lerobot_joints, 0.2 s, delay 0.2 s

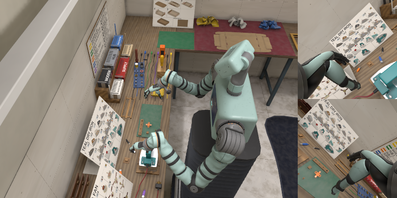R joints 11 19 -6 131 58 -127 64, 398 -231 279, 1 0 -100, 100 0 1, 81, tips 13 -10 103, 20 89 104, 5 90 105. L joints 17 16 -17 121 48 -115 70, 432 151 252, 0 -10 -99, -100 0 0, 64, tips 13 0 105, 20 -77 105, 6 -77 105. Torso joints 400. Base. Camera 282 878 1487, 9 -67 -74, -99 -11 -1
{"right_j1.pos": 11.4, "right_j2.pos": 18.9, "right_j3.pos": -5.6, "right_j4.pos": 131.2, "right_j5.pos": 57.6, "right_j6.pos": -127.2, "right_j7.pos": 64.5, "right_grip.pos": 100, "right_thumb_x.pos": 12.7, "right_thumb_y.pos": -10.4, "right_thumb_z.pos": 103.3, "right_index_x.pos": 19.9, "right_index_y.pos": 88.9, "right_index_z.pos": 104.3, "right_middle_x.pos": 5.3, "right_middle_y.pos": 89.6, "right_middle_z.pos": 105.3, "left_j1.pos": 17.0, "left_j2.pos": 16.4, "left_j3.pos": -17.5, "left_j4.pos": 120.7, "left_j5.pos": 48.1, "left_j6.pos": -115.1, "left_j7.pos": 69.5, "left_grip.pos": 79, "left_thumb_x.pos": 12.9, "left_thumb_y.pos": -0.4, "left_thumb_z.pos": 104.5, "left_index_x.pos": 19.8, "left_index_y.pos": -76.5, "left_index_z.pos": 105.4, "left_middle_x.pos": 5.5, "left_middle_y.pos": -77.4, "left_middle_z.pos": 105.3, "t1.pos": 399.9, "forward.pos": 0.0, "left.pos": 0.0, "turn_left.pos": 0.0}

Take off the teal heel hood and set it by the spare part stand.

{"right_j1.pos": 9.7, "right_j2.pos": 19.5, "right_j3.pos": -5.7, "right_j4.pos": 131.6, "right_j5.pos": 56.8, "right_j6.pos": -125.1, "right_j7.pos": 63.4, "right_grip.pos": 100, "right_thumb_x.pos": 12.6, "right_thumb_y.pos": -10.3, "right_thumb_z.pos": 103.3, "right_index_x.pos": 20.0, "right_index_y.pos": 88.9, "right_index_z.pos": 104.3, "right_middle_x.pos": 5.4, "right_middle_y.pos": 89.6, "right_middle_z.pos": 105.3, "left_j1.pos": 6.6, "left_j2.pos": 18.4, "left_j3.pos": -24.5, "left_j4.pos": 116.1, "left_j5.pos": 35.2, "left_j6.pos": -89.9, "left_j7.pos": 63.9, "left_grip.pos": 65, "left_thumb_x.pos": 12.9, "left_thumb_y.pos": -6.8, "left_thumb_z.pos": 105.0, "left_index_x.pos": 19.8, "left_index_y.pos": -73.3, "left_index_z.pos": 105.9, "left_middle_x.pos": 5.5, "left_middle_y.pos": -74.1, "left_middle_z.pos": 105.3, "t1.pos": 400.0, "forward.pos": 0.1, "left.pos": 0.1, "turn_left.pos": 0.0}
